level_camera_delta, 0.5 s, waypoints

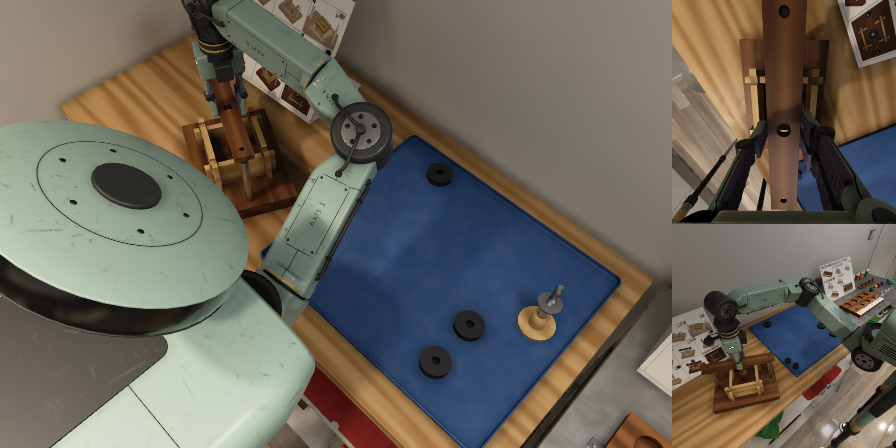R -202 845 883, 0 100 1, 95 0 32, 39. Base. Camera 1046, 2 82 57, 100 -2 0

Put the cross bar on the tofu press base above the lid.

R500510499499500500486 B500500500
